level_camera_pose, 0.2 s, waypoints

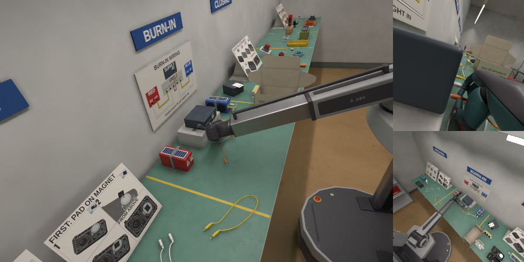R 7 752 1027, -17 86 48, 58 -31 76, 0, tips 16 38 103, 19 56 103, 7 33 70, -8 29 64, -17 31 56. Base. Camera 785, -9 58 81, 99 15 0
R502688507483586548558469576000t500500500i500500500m500500500r500500500l500500500 B500500500

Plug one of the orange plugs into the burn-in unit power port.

R501688507484586548559470575000t506522484i505480483r500499499l501500501
